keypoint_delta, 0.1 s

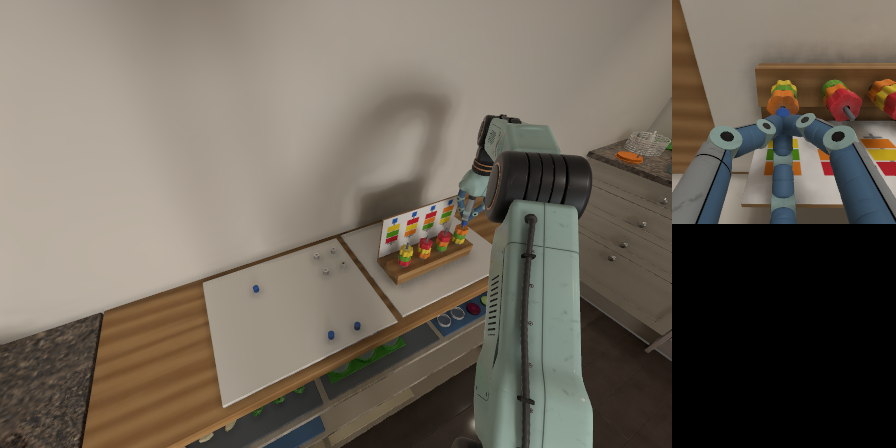R 385 503 655, 0 100 1, -100 0 6, 0, tips 0 -8 147, 7 2 146, -6 2 147. Base. Head -27 39. Camera 662, 0 63 77, 100 0 0

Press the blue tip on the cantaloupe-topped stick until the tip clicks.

R502501502500500496500500496t500510495i486494493m514493493 B500500500
